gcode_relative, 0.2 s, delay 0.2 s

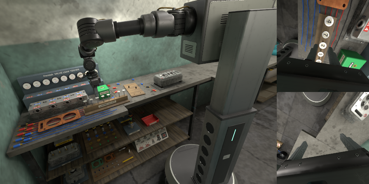R 450 -260 1103, 0 0 -100, 48 88 0, 110. L 284 697 921, 0 0 -100, 97 25 0, 36. Base. Camera -598 597 1341, 87 -19 -45, -24 -97 -6

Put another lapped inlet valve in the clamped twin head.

T2 G91 G1 X-0.4 Y0.0 Z-5.3
